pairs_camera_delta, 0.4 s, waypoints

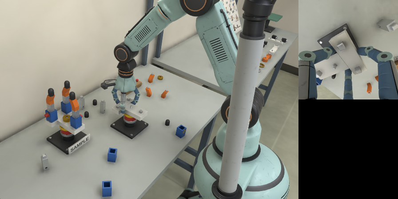R -106 24 1196, -8 82 57, 7 -56 82, 55, tips 0 -38 146, 27 17 146, -33 19 146. Base. Camera 1609, 11 -82 -57

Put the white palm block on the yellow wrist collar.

position x=+9 y=-34 z=-10 rotation rx=+0.1 ry=-0.5 rz=-0.3 grip=+23 thumb thumb_x=+0 thumb_y=-9 thumb_z=+0 index index_x=+13 index_y=+6 index_z=+0 middle middle_x=-8 middle_y=+5 middle_z=+0 | base forward=+0 left=+0 turn_left=+0.0
